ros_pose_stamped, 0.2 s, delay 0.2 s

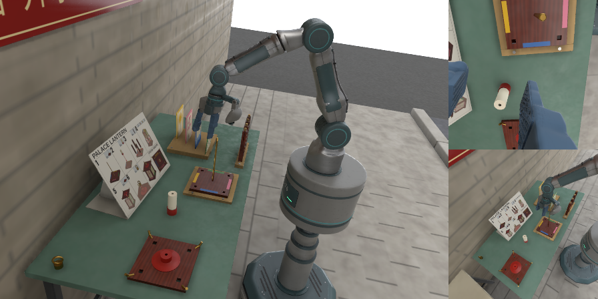R 538 -91 304, 10 9 -99, -69 72 -1, 58. Base. Camera 847 1110 985, -26 -82 -51, -96 24 11
pose: {position: {x: 0.5379, y: -0.0908, z: 0.3039}, orientation: {x: -0.373, y: 0.925, z: 0.023, w: 0.064}}
gripper: {position: 0.0576}
base: {forward: 0.0000, left: 0.0000, turn_left: 0.000}

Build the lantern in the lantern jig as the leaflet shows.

pose: {position: {x: 0.5981, y: -0.0340, z: 0.2147}, orientation: {x: -0.391, y: 0.899, z: 0.077, w: 0.182}}
